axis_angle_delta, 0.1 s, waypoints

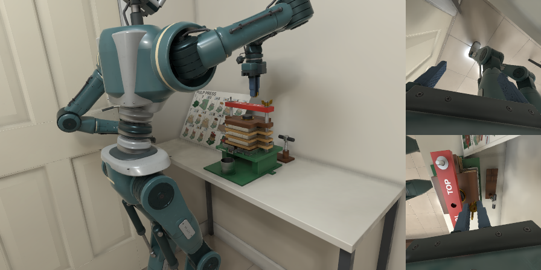R 452 -110 1069, 0 -1 -100, 99 12 0, 16. L 119 270 716, -3 -11 -99, 29 -95 9, 110. Base. Camera -377 -803 1239, 59 75 -30, 77 -63 -7

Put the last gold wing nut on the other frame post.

right position: -1.6 2.4 0.7; rotation: 0.18 0.08 -0.98 1.3; gripper: 0.0
left position: -0.1 0.0 0.0; rotation: -0.70 -0.63 0.32 0.1
base: 0.0 0.0 -0.1
